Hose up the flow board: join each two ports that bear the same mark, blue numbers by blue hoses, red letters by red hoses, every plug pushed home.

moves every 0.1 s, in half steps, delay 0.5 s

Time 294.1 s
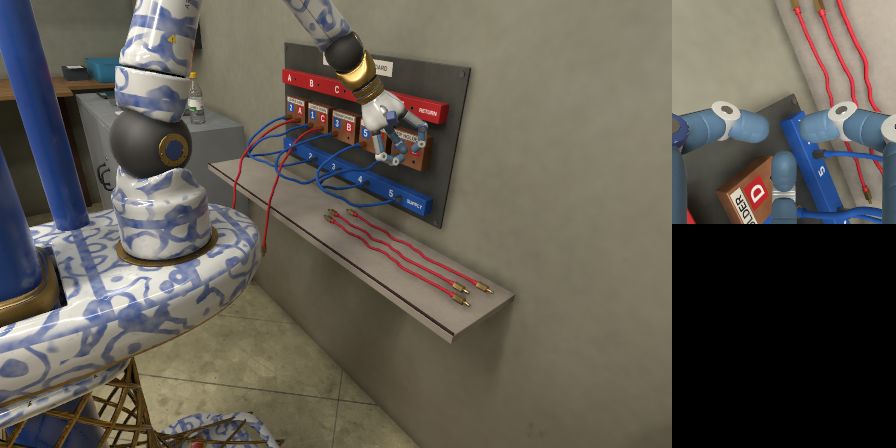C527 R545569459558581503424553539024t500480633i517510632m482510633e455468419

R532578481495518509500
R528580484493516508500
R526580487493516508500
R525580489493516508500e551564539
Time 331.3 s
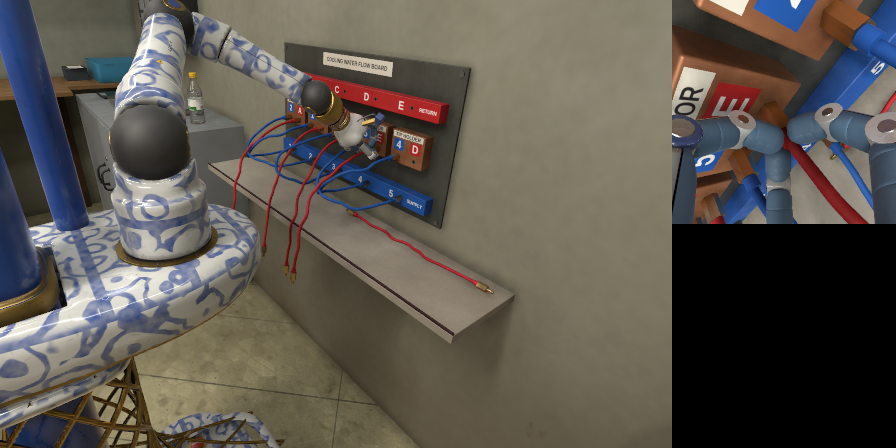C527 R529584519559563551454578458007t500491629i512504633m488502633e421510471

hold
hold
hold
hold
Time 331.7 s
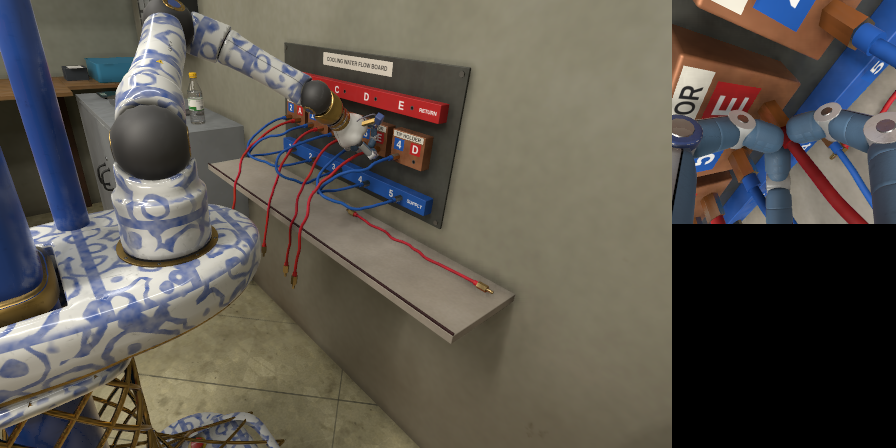C527 R529584519559563551454578458006t500491629i512504634m489501634e420510471

hold
hold
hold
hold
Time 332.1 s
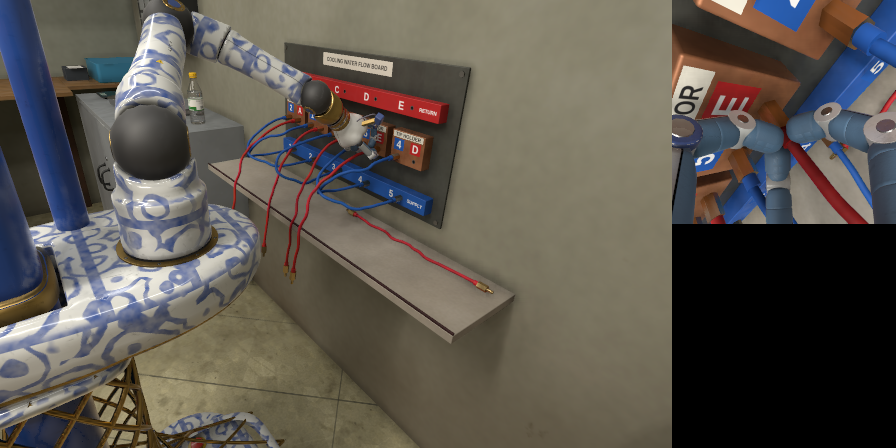C527 R529584519559563551454578458006t500491629i512504634m489501634e420510471

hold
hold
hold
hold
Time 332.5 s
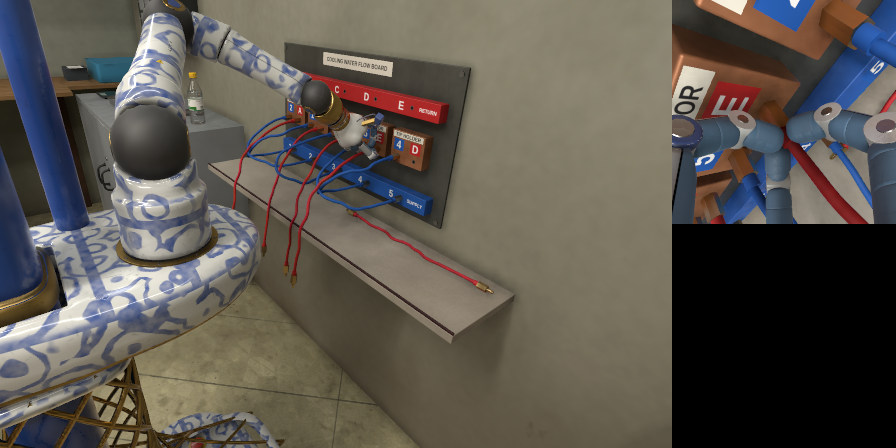C527 R529584519559563551454578458006t500491629i512504634m489501634e420510471

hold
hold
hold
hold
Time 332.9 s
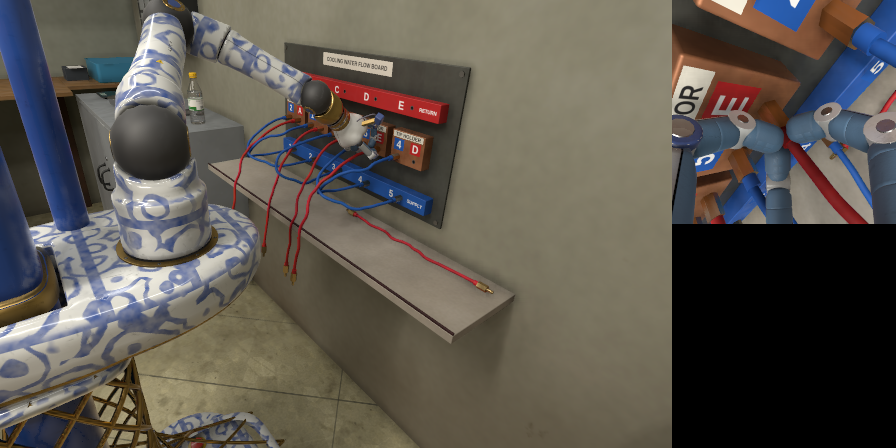C527 R529584519559563551454578458006t500491629i512504634m489501634e420510471

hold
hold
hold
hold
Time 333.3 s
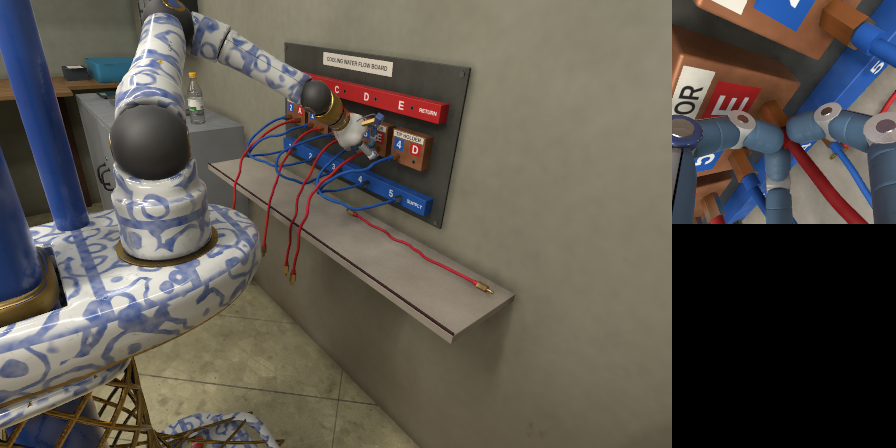C527 R529584519559563551454578458006t500491629i512504634m489501634e420510471

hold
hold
R499500497
R496500495
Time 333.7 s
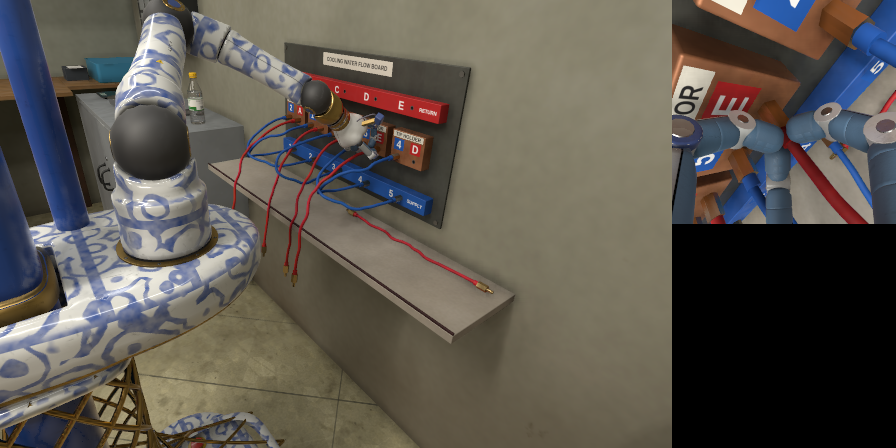C527 R529584519559563551454578458006t500491629i512504634m489501634e420510471

Rt500503499
Ri484495490m516496489
hold
hold
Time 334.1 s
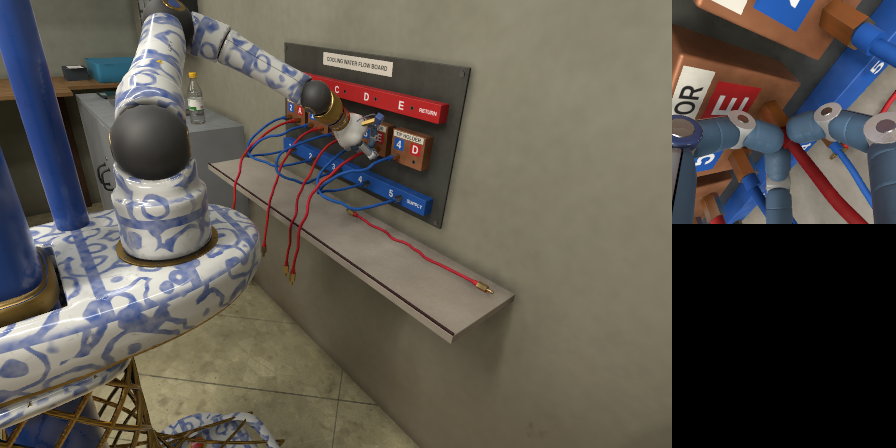C527 R529584519559563551454578458006t500491629i512504634m489501634e420510471

R497500498t500504498i484495489
Rm517496488
hold
hold
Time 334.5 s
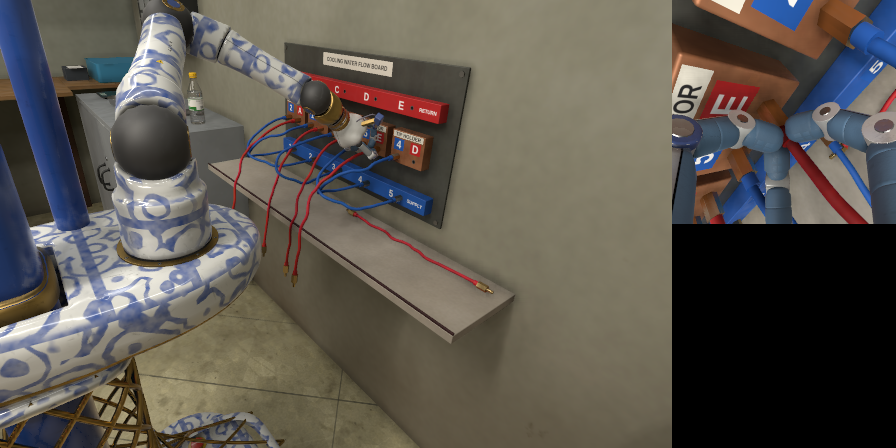C527 R529584518559563551454578458006t500490629i512503634m489501634e420510471

hold
hold
hold
hold
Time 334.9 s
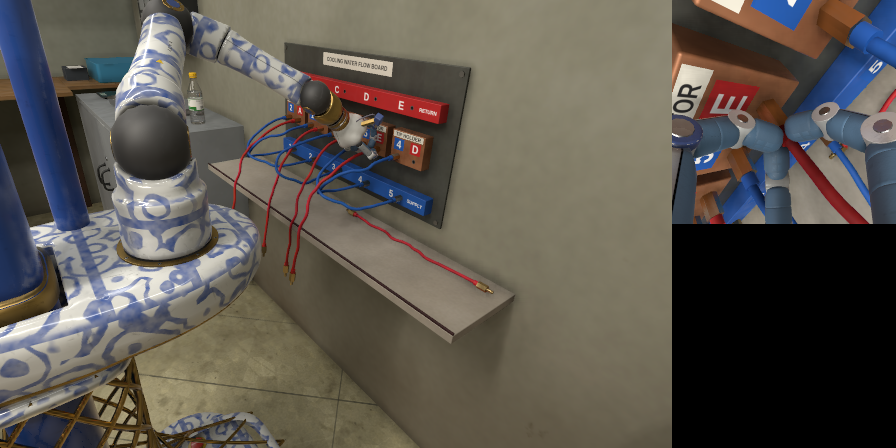C527 R529584518559563551454578458006t500490630i512503634m489500635e420510471

hold
hold
hold
hold
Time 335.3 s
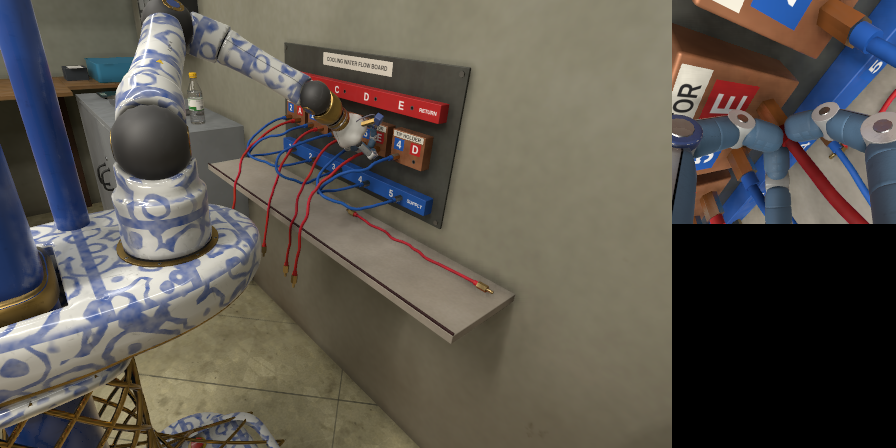C527 R529584518559563551454578458006t500490630i512503635m489500635e420510471

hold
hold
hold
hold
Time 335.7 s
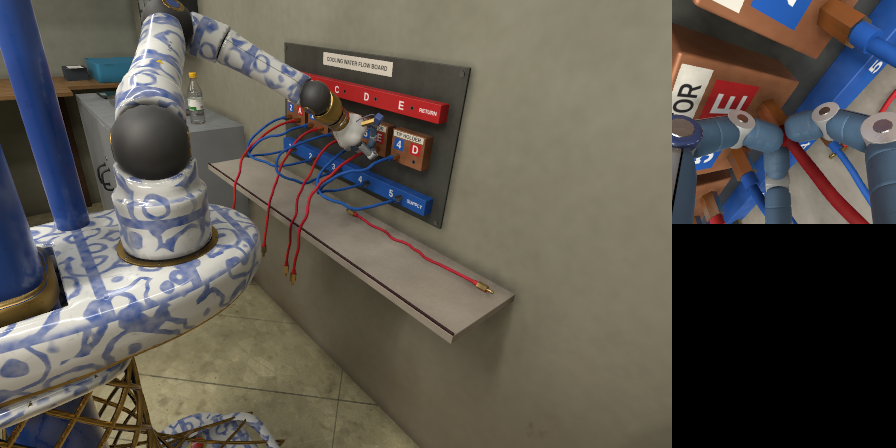C527 R529584518559563551454578458006t500490630i512503635m489500635e420510471

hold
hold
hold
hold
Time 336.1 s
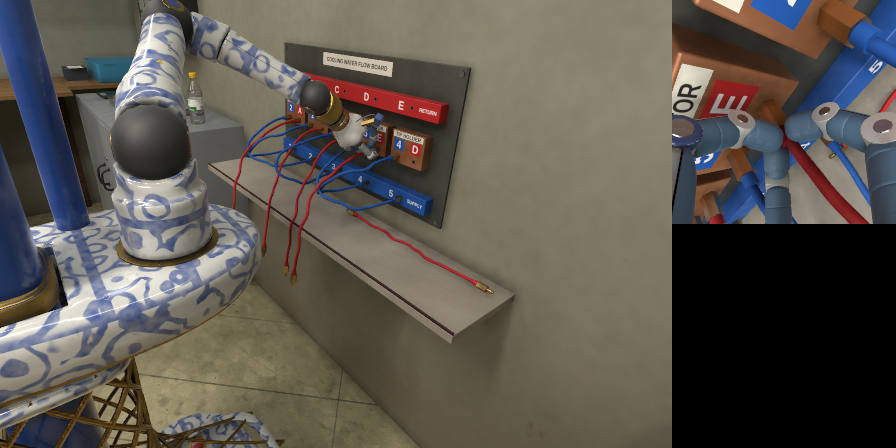C527 R529584518559563551454578458006t500490630i512503635m489500635e420510471

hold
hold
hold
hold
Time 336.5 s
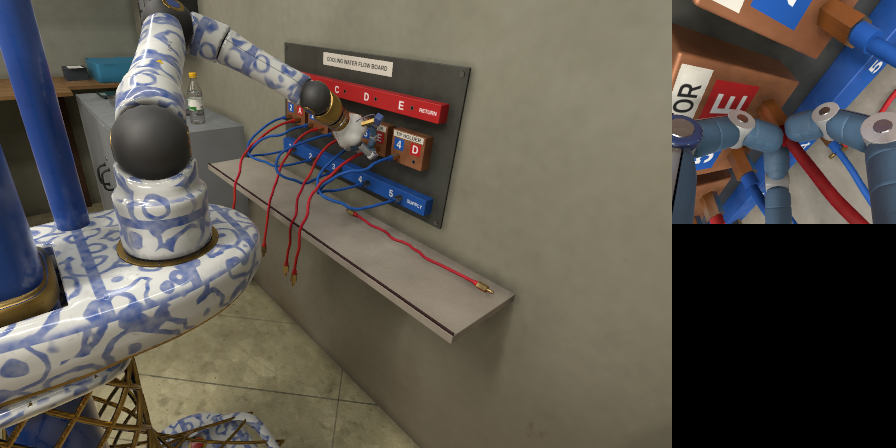C527 R529584518559563551454578458006t500490630i512503635m489500635e420510471

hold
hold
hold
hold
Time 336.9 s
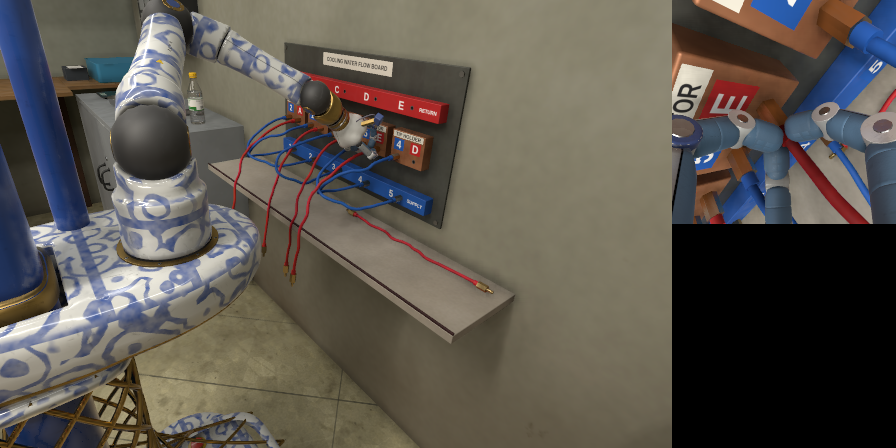C527 R529584518559563551454578458006t500490630i512503635m489500635e420510471

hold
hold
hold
Ri484494489m516495488
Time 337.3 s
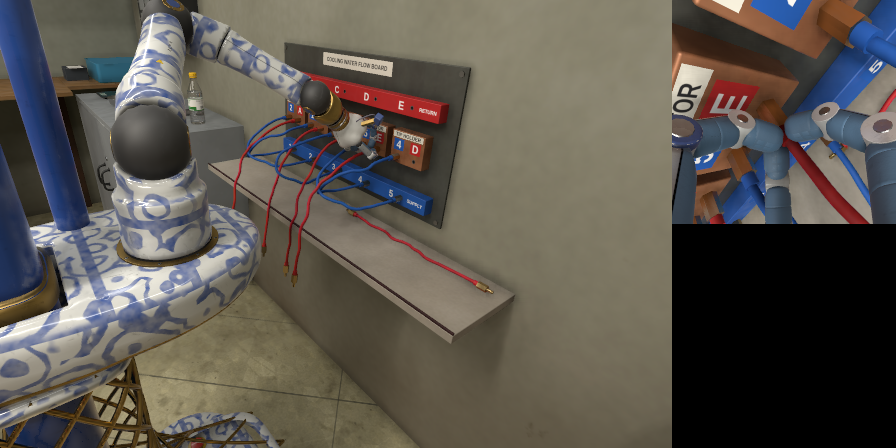C527 R529584518559563551454578458006t500490630i512503635m489500635e420510471

Rt500501499i488497491m512497491
Rt500495501i498502495m502503495
R494496494t500489503i506507498m494510498
R489484491t500488503i508508498m492511498
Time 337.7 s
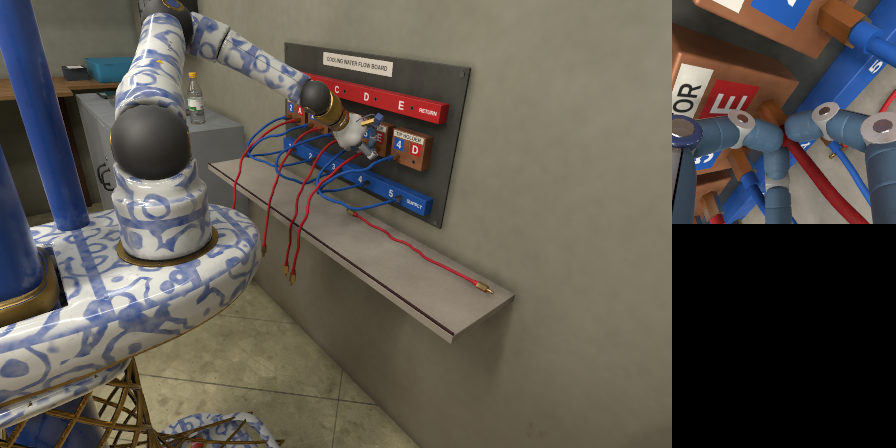C527 R529584518559563551454578458006t500490630i512503635m489500635e420510471

R481468484t500492502i508508501m491509500
R464460470i504504501m495504501
R445452454m499501500
R432450446
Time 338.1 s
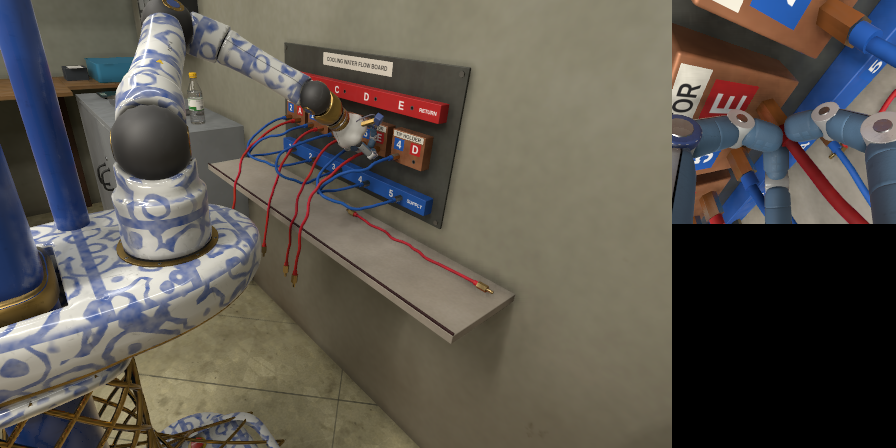C527 R529585518559563551454578458009t500488630i512503633m488501633e420510471

R429450443499500502500e441438422
R431452444
R435458448
R451470460
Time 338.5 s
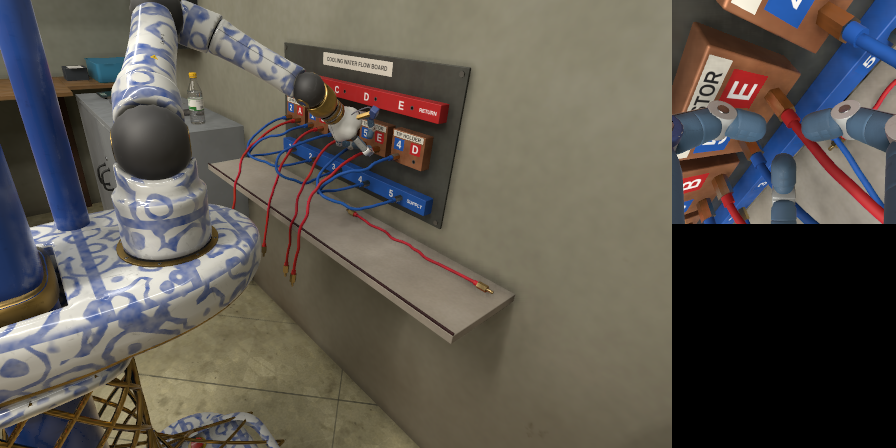C527 R523577513559562551454578458029t500478633i520511633m480511633e412500463

R469480473
R486490488
hold
hold
